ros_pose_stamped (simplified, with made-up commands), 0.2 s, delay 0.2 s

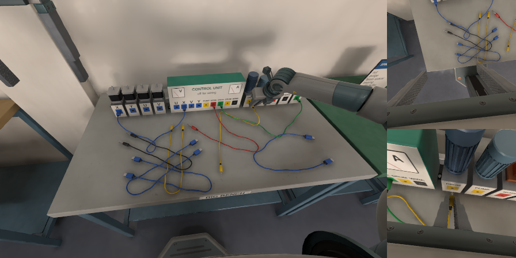R 735 -401 52, 50 0 -86, 0 -100 0, 12. L 456 256 423, 0 0 -100, 0 -100 0, 128. Base. Camera 133 -10 592, 65 -8 -75, -12 -99 0
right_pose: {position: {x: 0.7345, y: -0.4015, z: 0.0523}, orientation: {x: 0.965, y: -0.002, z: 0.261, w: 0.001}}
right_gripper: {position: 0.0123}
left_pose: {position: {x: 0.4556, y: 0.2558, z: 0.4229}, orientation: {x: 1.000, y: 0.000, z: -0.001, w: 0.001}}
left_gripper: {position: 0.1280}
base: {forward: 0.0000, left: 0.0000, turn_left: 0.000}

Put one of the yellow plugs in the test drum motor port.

right_pose: {position: {x: 0.7444, y: -0.3998, z: 0.0517}, orientation: {x: 0.964, y: -0.002, z: 0.264, w: 0.001}}
right_gripper: {position: 0.0000}
left_pose: {position: {x: 0.4553, y: 0.2557, z: 0.4230}, orientation: {x: 1.000, y: 0.000, z: -0.001, w: 0.001}}
base: {forward: -0.0001, left: 0.0001, turn_left: 0.000}
